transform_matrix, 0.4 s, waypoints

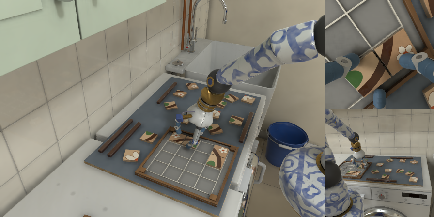R 544 61 46, 32 1 -95, 44 -89 14, 57, tips 0 -37 147, 31 18 147, -31 18 147. Base. Camera 307 768 651, 36 -75 -55, -90 -44 2
matrix: 0.842 0.438 0.315 0.544 0.459 -0.888 0.008 0.061 0.284 0.138 -0.949 0.046; gripper: 0.057; thumb: 0.000 -0.037 0.147; index: 0.031 0.018 0.147; middle: -0.031 0.018 0.147
base: 0.000 0.000 0.000

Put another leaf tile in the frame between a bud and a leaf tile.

matrix: 0.842 0.438 0.315 0.544 0.459 -0.888 0.007 0.061 0.283 0.138 -0.949 0.055; thumb: 0.000 -0.036 0.147
